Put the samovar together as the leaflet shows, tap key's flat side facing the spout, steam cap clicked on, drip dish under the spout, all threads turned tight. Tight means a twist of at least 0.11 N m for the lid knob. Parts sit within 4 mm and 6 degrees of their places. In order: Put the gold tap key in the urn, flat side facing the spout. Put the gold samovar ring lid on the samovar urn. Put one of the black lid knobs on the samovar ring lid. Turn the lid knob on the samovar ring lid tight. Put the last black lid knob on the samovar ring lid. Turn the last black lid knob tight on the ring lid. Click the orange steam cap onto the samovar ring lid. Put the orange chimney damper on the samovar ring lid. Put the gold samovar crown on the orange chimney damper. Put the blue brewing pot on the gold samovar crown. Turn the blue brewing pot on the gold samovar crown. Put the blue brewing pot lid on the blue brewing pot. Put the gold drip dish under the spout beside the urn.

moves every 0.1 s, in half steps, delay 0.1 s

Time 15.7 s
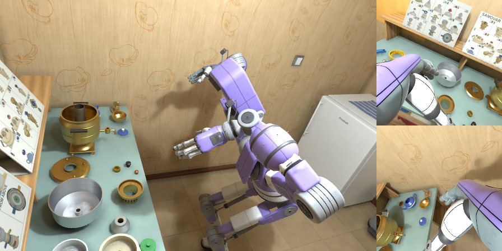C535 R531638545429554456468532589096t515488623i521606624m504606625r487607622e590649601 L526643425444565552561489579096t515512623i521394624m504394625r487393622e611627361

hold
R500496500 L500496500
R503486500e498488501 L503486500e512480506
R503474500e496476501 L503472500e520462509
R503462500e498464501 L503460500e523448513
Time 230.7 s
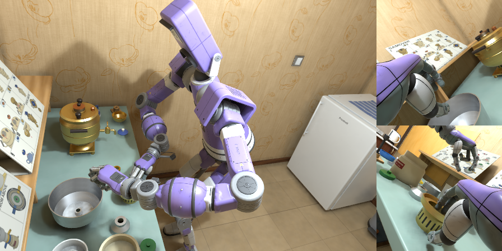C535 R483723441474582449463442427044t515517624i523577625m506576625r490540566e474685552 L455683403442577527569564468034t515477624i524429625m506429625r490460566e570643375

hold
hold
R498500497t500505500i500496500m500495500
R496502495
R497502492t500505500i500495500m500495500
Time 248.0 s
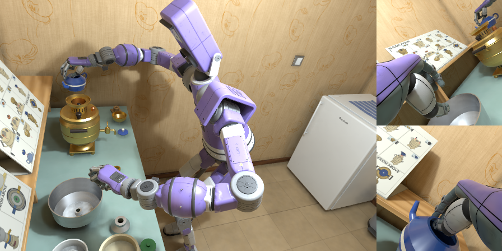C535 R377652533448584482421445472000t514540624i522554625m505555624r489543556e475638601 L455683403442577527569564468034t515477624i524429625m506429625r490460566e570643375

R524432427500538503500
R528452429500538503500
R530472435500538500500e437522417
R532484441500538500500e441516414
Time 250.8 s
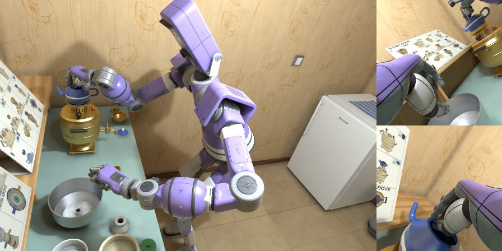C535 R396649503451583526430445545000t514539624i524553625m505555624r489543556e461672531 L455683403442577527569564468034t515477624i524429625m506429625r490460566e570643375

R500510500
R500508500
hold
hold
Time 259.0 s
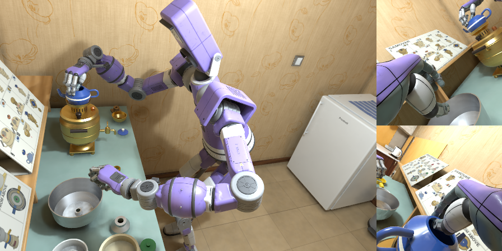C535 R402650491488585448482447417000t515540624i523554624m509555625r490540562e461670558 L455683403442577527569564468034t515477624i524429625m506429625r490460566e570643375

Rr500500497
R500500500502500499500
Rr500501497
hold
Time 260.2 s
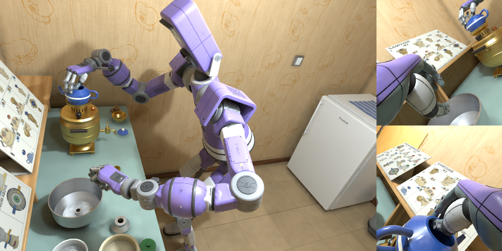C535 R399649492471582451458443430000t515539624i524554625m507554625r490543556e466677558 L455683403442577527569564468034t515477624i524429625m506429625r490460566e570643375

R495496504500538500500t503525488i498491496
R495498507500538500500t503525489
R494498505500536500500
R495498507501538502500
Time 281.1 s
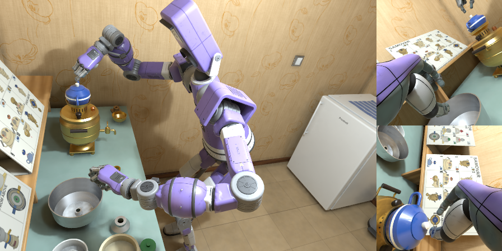C535 R408634498446584511478498402015t515526624i515568626m506543574r490540566e452646565 L455683403442577527569564468034t515477624i524429625m506429625r490460566e570643375

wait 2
Rt500498501i500503501m500500502
Rt500489502i500513502m499499514
Rt500475501i501525501m498515536
Rt500468499i505530498m497543547
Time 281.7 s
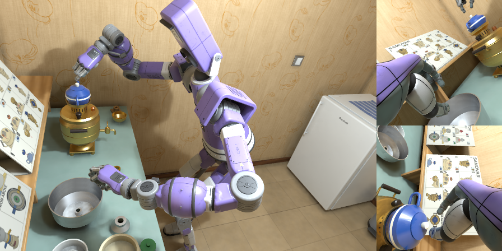C535 R408634498446584511478498402025t515520626i515577627m506542583r490540566e451646565 L455683403442577527569564468034t515477624i524429625m506429625r490460566e570643375

Rt500473497i505522497m499554535
Ri507513497m502544514
Rm503526501
Rm502513500
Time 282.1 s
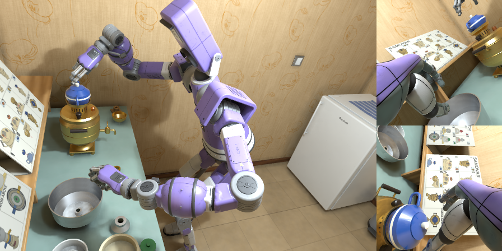C535 R408634498446584511478498402096t515489623i522604624m505597625r490540566e451646565 L455683403442577527569564468034t515477624i524429625m506429625r490460566e570643375

Ri501501500
hold
hold
hold
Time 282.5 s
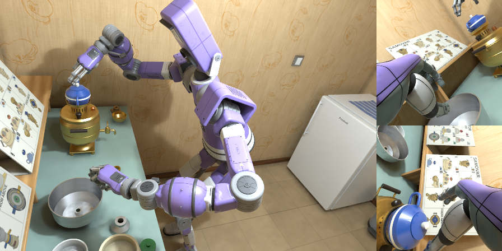C535 R408634498446584511478498402096t515488623i524606624m507606625r490540566e451646565 L455683403442577527569564468034t515477624i524429625m506429625r490460566e570643375

hold
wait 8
R511516507499486493500t500501501i500498501m500498500
R521530514498470488500
R528538519499464486500m500499500
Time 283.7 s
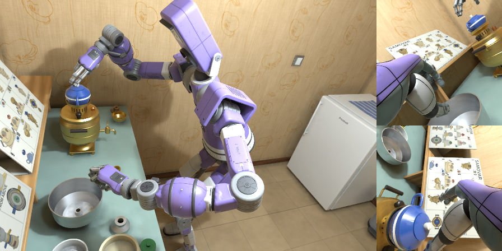C535 R411637499449586505488499401096t515488623i524604625m506605625r490540566e453648568 L455683403442577527569564468034t515477624i524429625m506429625r490460566e570643375

R528536519499464486500
R528538519500464484500i500501500
R528540519500462484500
R529540520503464485500
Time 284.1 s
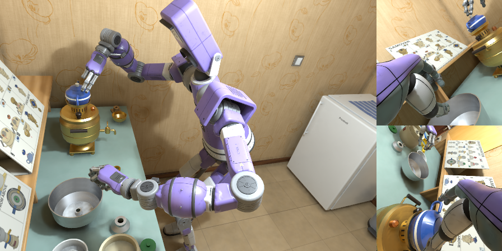C535 R417645503458591492514498401096t515489623i524604625m506605625r490540566e457653573 L455683403442577527569564468034t515477624i524429625m506429625r490460566e570643375

R529538520503464485500
R530538522504462486500
R530538522504464486500
R530540525507464487500
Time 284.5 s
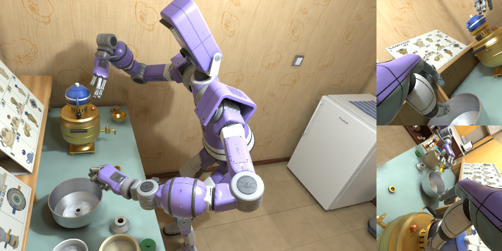C535 R424653507470594485539498408096t515489623i524604625m506605625r490540566e460656576 L455683403442577527569564468034t515477624i524429625m506429625r490460566e570643375

R530538525507464487500e508494519
R528538526510462487500e507486525
R530538528508462488500e507478528
R528538529508462488500e507476525
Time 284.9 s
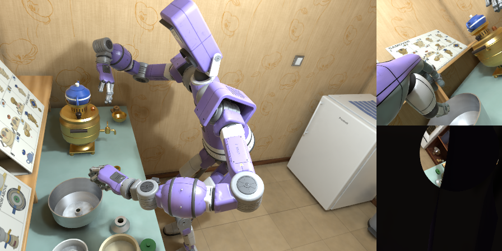C535 R430661512483597484562498422096t515489623i524604625m506605625r490540566e462654581 L455683403442577527569564468034t515477624i524429625m506429625r490460566e570643375

R528540529511464488500e506472526
R527538530513464490500e502476519
R525538531511464491500e502482512
R523536533511464491500e500480510
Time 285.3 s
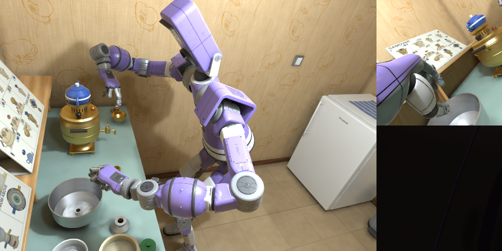C535 R436668518492599488578499438096t515489623i524604625m506605625r490540566e463650584 L455683403442577527569564468034t515477624i524429625m506429625r490460566e570643375

R525540534512462493500e500478510
R523538535513462494500e497476510
R521538537513462494500e497476505
R519538536513464494500e495478504
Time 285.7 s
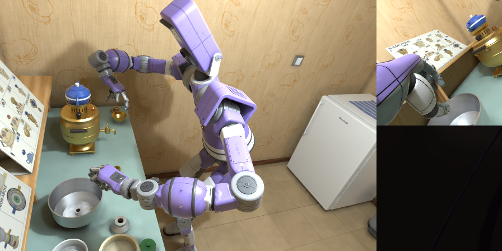C535 R441677526500600496593499464096t515489623i524604625m506605625r490540566e463644587 L455683403442577527569564468034t515477624i524429625m506429625r490460566e570643375

R516538536515464496500e496480501
R514538537516464498500e496482501
R513536538514464499500e496480501
R513538538514464499500e496480501
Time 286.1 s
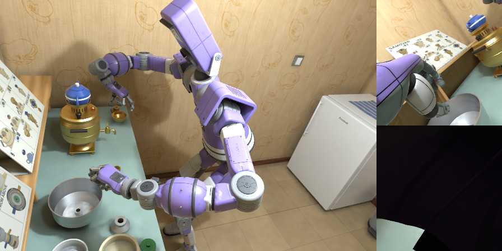C535 R444685534502600506599499489096t515489623i524604625m506605625r490540566e462640587 L455683403442577527569564468034t515477624i524429625m506429625r490460566e570643375

R511538537514462499500e494480499
R509538537516462500500e494480499
R507536538515464503500e495484497
R504534537514464504500e496482498
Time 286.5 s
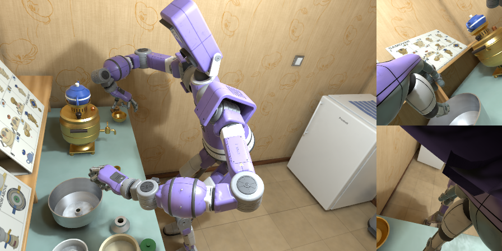C535 R446693543498599517599499516096t515489623i524604625m506605625r490540566e461636587 L455683403442577527569564468034t515477624i524429625m506429625r490460566e570643375

R502534537514464504500e495480497
R502534537514462504500e495482497
R500532536514462504500e495482497
R499532534512462506500e495484497
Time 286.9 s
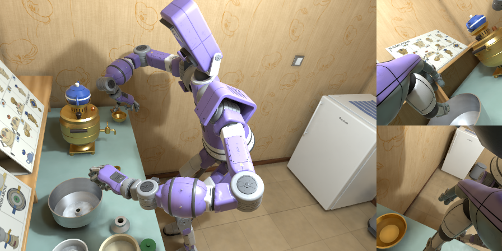C535 R446700551490596525591499542096t515489623i524604625m506605625r490540566e460633587 L455683403442577527569564468034t515477624i524429625m506429625r490460566e570643375

R498530532511464507500e497484500
R498528532512464508500e498492497
R497526531512464508500e500498500
R494524528510464510500e504504505
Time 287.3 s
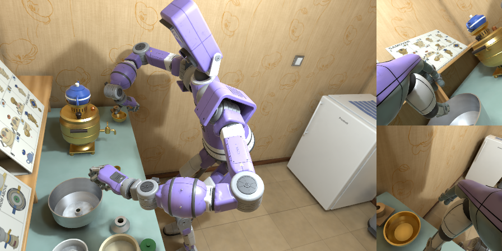C535 R445706558477593528577499564096t515489623i524604625m506605625r490540566e460631586 L455683403442577527569564468034t515477624i524429625m506429625r490460566e570643375

R494524528509464511500e507506509
R493522526509462511500
R492520522509462511500
R491518520507462512500
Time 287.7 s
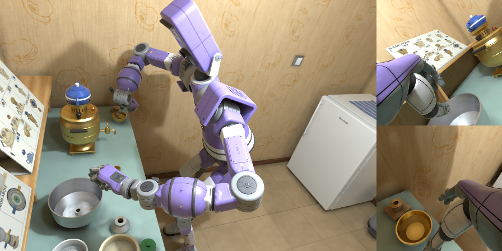C535 R443711563463589526557500582096t515489623i524604625m506605625r490540566e461632588 L455682403442577527569564468034t515477624i524429625m506429625r490460566e570643375

R492516519504464512500
R492516519504464512500
R492514519504464512500
R491514517504466512500
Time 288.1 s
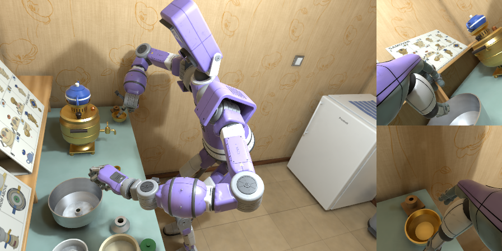C535 R441714567450585517534501594096t515489623i524604625m506605625r490540566e464633592 L455683403442577527569564468034t515477624i524429625m506429625r490460566e570643375

R493510513503472510500
R496506508502484506500
hold
hold
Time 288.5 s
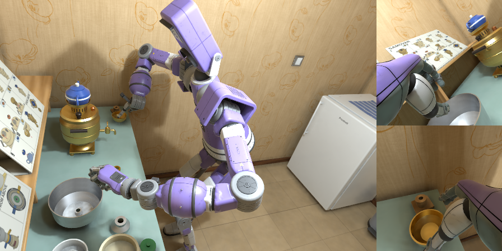C535 R439715568444582512521500598096t515489623i524604625m506605625r490540566e467634594 L455683403442577527569564468034t515477624i524429625m506429625r490460566e570643375

hold
R491514505
R482528507501502502500
R479536509
R479534506
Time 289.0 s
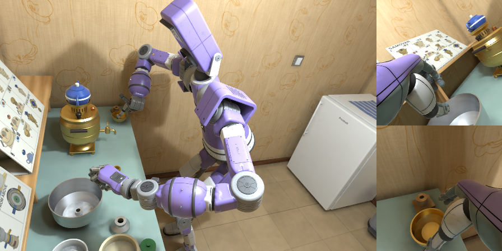C535 R437719569444582512522500598096t515489623i524604625m506605625r490540566e465635592 L455683403442577527569564468034t515477624i524429625m506429625r490460566e570643375

R484530505
R490522503
R494514502
hold
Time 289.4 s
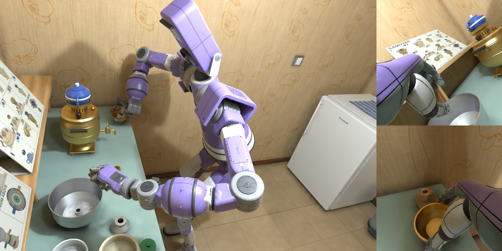C535 R434724570444582513522500598096t515489623i524604625m506605625r490540566e464637591 L455683403442577527569564468034t515477624i524429625m506429625r490460566e570643375

hold
hold
Rt500507501i500494500m500495500
hold
Ri500494500m500495500
